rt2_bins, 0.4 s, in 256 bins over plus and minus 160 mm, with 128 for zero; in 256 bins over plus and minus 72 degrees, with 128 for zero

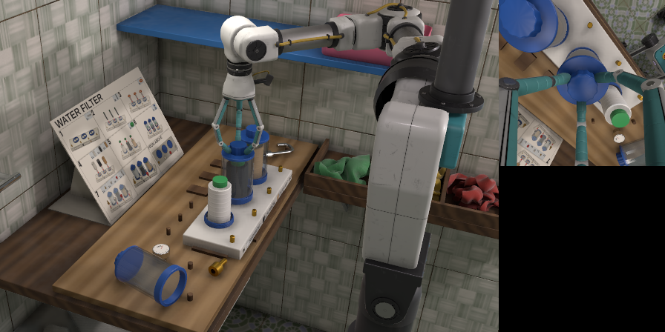R 453 -422 980, -1 -2 -100, -33 94 -2, 36, tips 0 -25 199, 23 14 199, -20 11 199. Base. Camera -25 841 1702, 29 -82 -50, -93 -36 5

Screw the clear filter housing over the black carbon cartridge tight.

0 128 128 128 128 126 43 224 128 128 128 128 128 128 128 128 128 128 128 128
